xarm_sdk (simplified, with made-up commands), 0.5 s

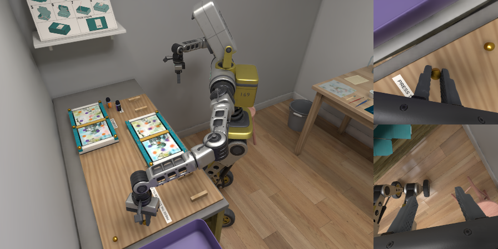R 329 -310 133, 0 0 -100, 17 -99 0, 66. L 320 690 74, 2 12 -99, 99 -10 0, 17. Base. Camera 100 1150 944, 9 -77 -63, -99 -11 -1
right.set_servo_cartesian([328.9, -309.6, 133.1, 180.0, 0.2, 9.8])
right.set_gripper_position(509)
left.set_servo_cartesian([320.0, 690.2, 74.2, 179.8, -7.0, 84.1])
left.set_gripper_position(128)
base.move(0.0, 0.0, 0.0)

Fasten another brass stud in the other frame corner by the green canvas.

right.set_servo_cartesian([329.0, -309.5, 133.0, 180.0, 0.2, 9.8])
left.set_servo_cartesian([359.7, 597.6, 94.0, 180.9, -5.4, 64.9])
left.set_gripper_position(0)
base.move(0.1, -0.1, 0.0)
